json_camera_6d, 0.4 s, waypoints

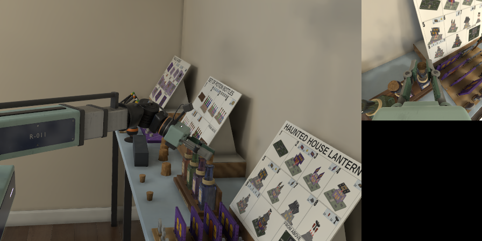R 82 98 1364, 84 53 -15, -30 22 -93, 21. Base. Camera 1429, 5 -97 -25
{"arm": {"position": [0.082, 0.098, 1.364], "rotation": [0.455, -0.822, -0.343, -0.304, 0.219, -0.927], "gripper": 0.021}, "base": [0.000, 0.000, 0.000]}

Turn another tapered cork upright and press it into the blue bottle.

{"arm": {"position": [0.080, 0.120, 1.370], "rotation": [0.455, -0.822, -0.343, -0.304, 0.219, -0.927], "gripper": 0.010}, "base": [0.000, 0.000, 0.000]}
